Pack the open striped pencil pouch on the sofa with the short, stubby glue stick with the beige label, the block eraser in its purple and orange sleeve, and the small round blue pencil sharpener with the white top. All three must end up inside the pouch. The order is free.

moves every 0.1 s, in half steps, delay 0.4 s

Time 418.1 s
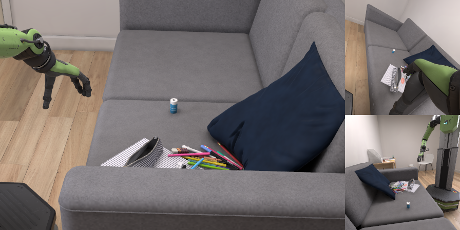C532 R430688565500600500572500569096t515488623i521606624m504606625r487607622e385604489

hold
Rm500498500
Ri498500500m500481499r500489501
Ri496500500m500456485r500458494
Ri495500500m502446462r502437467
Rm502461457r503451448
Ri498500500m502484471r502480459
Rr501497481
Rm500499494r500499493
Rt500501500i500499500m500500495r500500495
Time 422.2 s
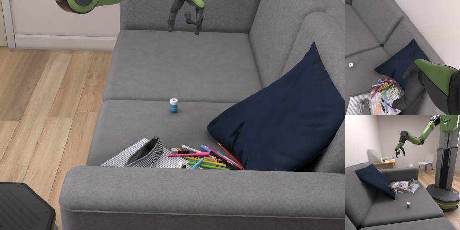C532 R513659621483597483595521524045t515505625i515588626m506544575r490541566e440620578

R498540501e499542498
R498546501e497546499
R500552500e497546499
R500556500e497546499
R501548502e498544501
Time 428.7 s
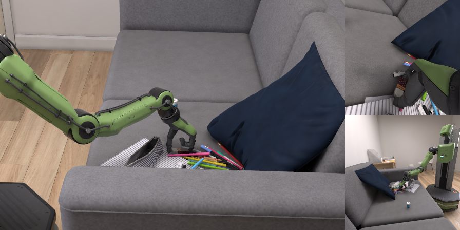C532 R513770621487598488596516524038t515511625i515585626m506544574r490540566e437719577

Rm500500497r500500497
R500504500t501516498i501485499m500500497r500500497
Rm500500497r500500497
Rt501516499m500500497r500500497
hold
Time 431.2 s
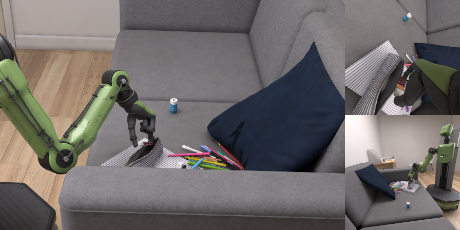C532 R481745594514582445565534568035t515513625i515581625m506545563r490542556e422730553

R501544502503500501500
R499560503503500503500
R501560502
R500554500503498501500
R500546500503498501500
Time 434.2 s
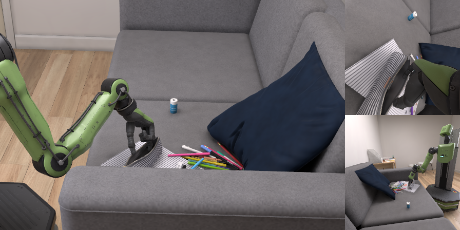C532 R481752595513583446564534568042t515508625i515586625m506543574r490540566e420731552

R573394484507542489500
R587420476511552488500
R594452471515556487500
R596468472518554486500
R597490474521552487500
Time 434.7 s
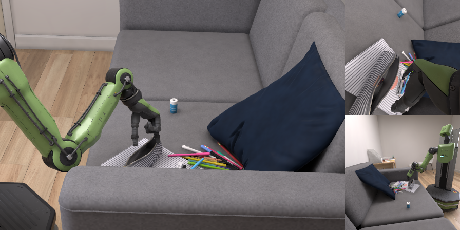C532 R489737593508584446577530557061t515495625i515599625m506543574r490540566e431725555

R599512474523552486500
R598538472525550487500
R594560473525548487500
R584574472525544487500
R572580470525542487500
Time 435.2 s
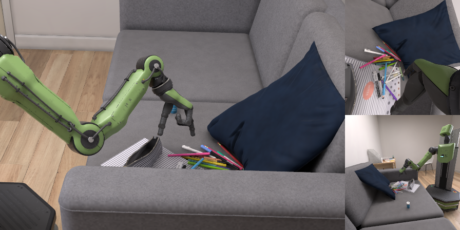C532 R514732587493592461598515516062t515494625i515600625m506543574r490540566e445714556

R555576469522536489500
R541566472518530490500
R525544479512518492500
R510520491505508496500
hold
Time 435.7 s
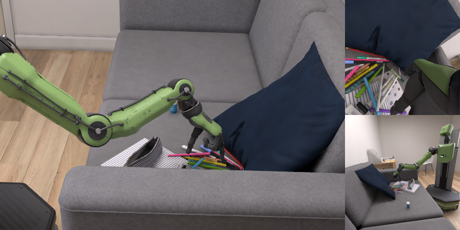C532 R534749581490598485598506479062t515494625i515600625m506543574r490540566e450708558

hold
hold
R498514501
R499528503502498499500
R499534503503498501500
R499532503
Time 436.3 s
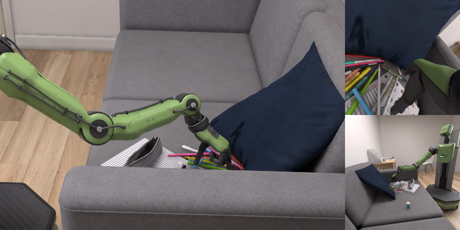C532 R538755579492599491596505471062t515494625i515600625m506543574r490540566e450708558

R501528504503498501500
R502524506
R502520506
R500520506502500499500
R500518506502500499500
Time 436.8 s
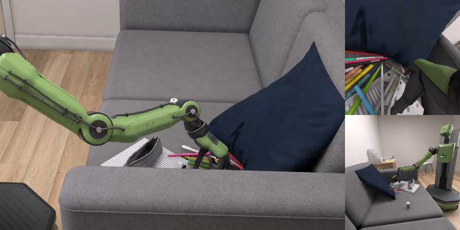C532 R537762579492599492596506472062t515494625i515600625m506543574r490540566e449709560

R501516504502500499500
R501512504
R501510504501500502500
R501506502
R500502500500500500500
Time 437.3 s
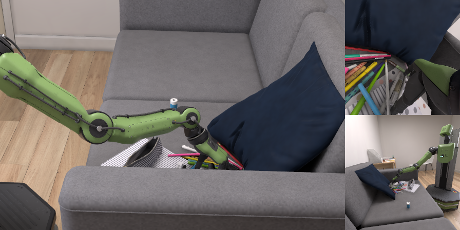C532 R538767581491599495596507473062t515494625i515600625m506543574r490540566e449709562

hold
Rt500504500i500495500
hold
Rt500504500i500495500
Rt500503500i500495500
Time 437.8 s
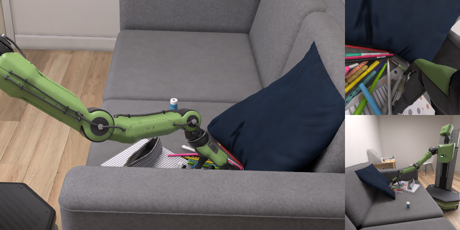C532 R538769581491599495596508473062t515494625i515600625m506543574r490540566e450708563

Ri500497501
Rt500508501i500493501m500500498r500500498
Rt500513501i501487501m500500497r500500497
Rt500514501i501485501m500500497r500500497
Rt501515501i501485501m500500497r500500497
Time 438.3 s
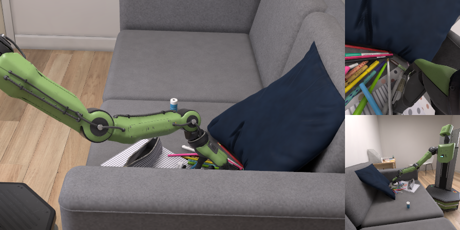C532 R538769581491599495596508473056t515498624i515594625m506543574r490540566e450708563

Rt501515501m500500497r500500497
Rm500500497r500500497
Rm500500497r500501497
Rm500500497r500501497
Rm500500497
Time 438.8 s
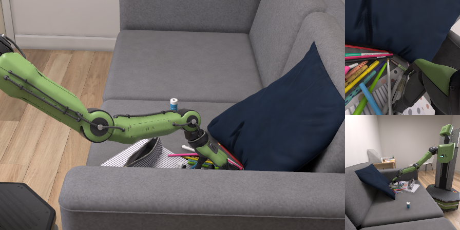C532 R538769581491599495596508473054t515499625i515593626m506543570r490540561e450708563

Rm500500497r500501498
Rm500501498
Rm500501498r500501499
Rm500501499r500501499
hold
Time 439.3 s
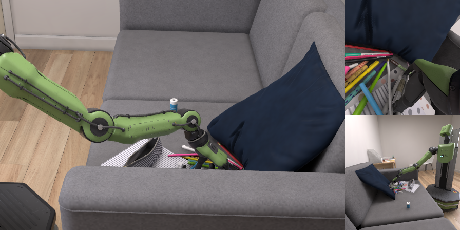C532 R538769581491599495596508473054t515499625i515593626m506544565r490541557e450708563

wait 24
Rt501516501
hold
hold
Rt501515501
hold
hold
hold
hold
hold
R501484497497500499500
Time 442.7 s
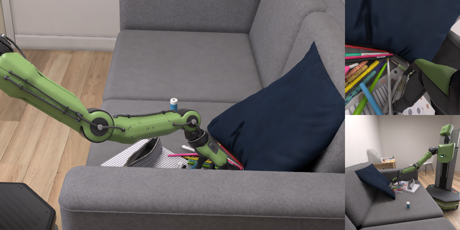C532 R538769581491599495596508473055t515499625i515593626m506545563r490543555e450708563

R501464496
R496444495493500498500
R485434501492496501500
R466436526486480502500t500515501
R443446550483464506500
R427462566484454508500
R419474569484450508500
R415482562482448508500
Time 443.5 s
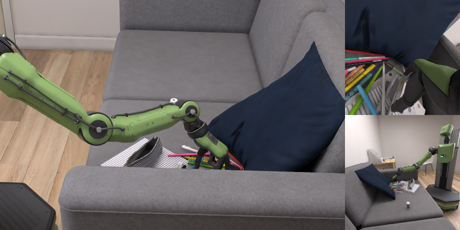C532 R536757581492599490597505475055t515499625i515593626m506545563r490543555e448710559

R412486552482448508500
R409488538480448509500
R407490524478448509500
R404492511476450510500
R406492497476452510500
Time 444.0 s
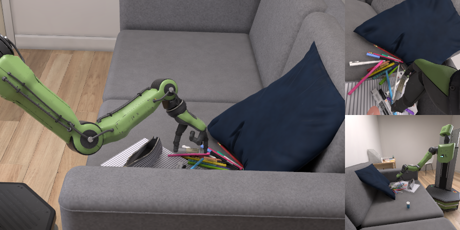C532 R516748595495596472598510517055t515499625i515593626m506545563r490543555e439719559

R412494489475454508500
R419494485477458508500
R432494485482466508500
R447494486485474507500
R470498493491486505500
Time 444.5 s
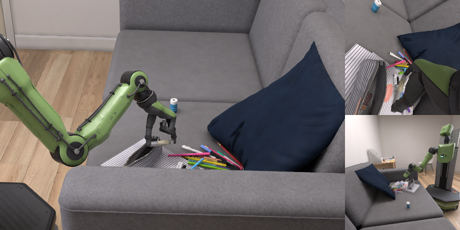C532 R493745597506588453581524554055t515499625i515593626m506545563r490543555e428727555

R489500497
hold
R501500502500500500500
hold
hold
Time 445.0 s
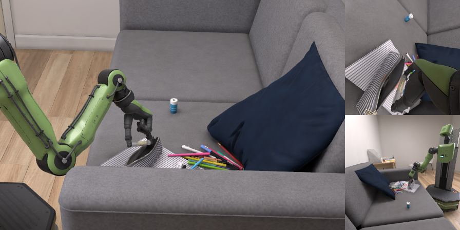C532 R480744593514582444565535568055t515499625i515593626m506545563r490543555e422730552

hold
hold
hold
hold
hold
hold
Rt500516501
hold
hold
Rt501515501
hold
hold
hold
hold
hold
hold
hold
Rt500515501
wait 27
Ri500486501
Rt500516501
hold
Rt500515501
Ri501485501
hold
hold
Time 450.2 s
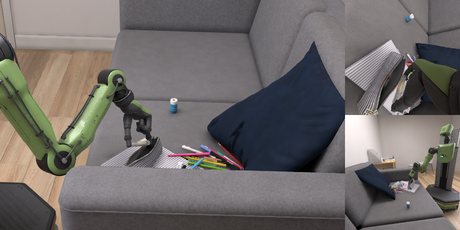C532 R480744593514582444565535568054t515500625i515593626m506545563r490543555e422730552

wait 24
Rt499515501
hold
Rt500515501
hold
hold
Rt501515501
hold
hold
hold
hold
hold
hold
hold
hold
hold
R504522499499494498500t501515501
R506544500499488498500
R506558500500488500500
R504558501
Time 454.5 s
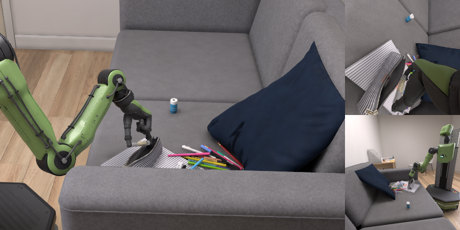C532 R480744593514582444565535568054t514500625i515593626m506545563r490543555e422730552

R500554500503498501500
R498548501503498501500
R498538501
R498528501503500501500t501514501
R498516501t501509501i501490501m500500502r500499503
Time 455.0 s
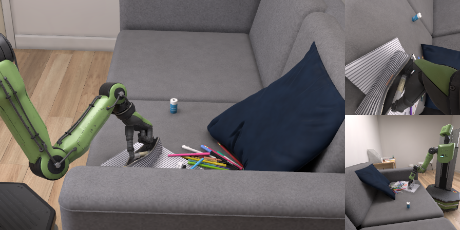C532 R481757593518582445560535572054t515500625i515593626m506545563r490543555e417732549

Rt500500501i500500501m500499507r500499505
Rt500494500i500506500m500499507r500496507
Rt500494499i500507499m500500506r500498507
Ri500506499m500500505r500499506
Ri501503499r500501503
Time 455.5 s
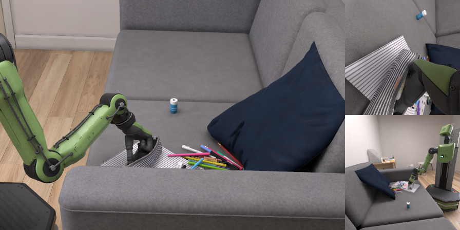C532 R481763593518583447560534573056t515498625i515594626m506544566r490542558e414733548

hold
Rm500500501
hold
hold
R502472499497500499500
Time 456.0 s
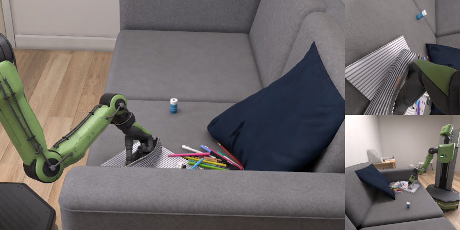C532 R481763593518583447560534573065t515493624i515602625m506544574r490540566e414733548

R503442501i500499500
R501416502497502497500
R500408506497500497500t500506500i499494501
R511418532501492497500t500514501i499486501
R521440565506484498500t500513500i500487500
R528468590510476499500t500512500i500490500
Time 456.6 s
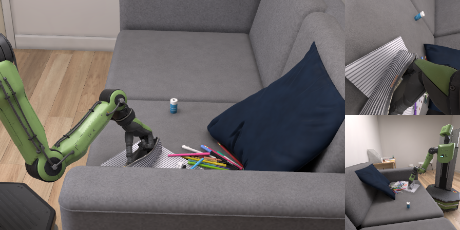C532 R481756594518582445560534572065t515493624i515601625m506544574r490540566e418732549

R529488600513474496500t500511500i500489500
R527496607515472495500t500503500i500497500
R525498608515472493500t501507500i501493500m500500498r500500498
R526496609514472491500t500502500i500497500m499500500r500500501
R526496609513472489500t500503500m500500501r500500501
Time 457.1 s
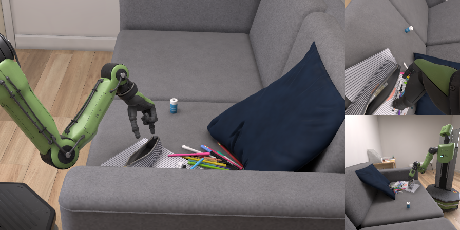C532 R485740608527584452552530580040t515509624i515585626m506544574r490540566e424729566

R526496609513474487500t500502499i500496499m500500501r500500501
R526498609511474488500t500508499i501491499m500500498r500500498
R526498609510474486500t500501500i500501500m501500500r500500499
R524500610511476484500t500498500m500500501
R523500608511476482500r500500501
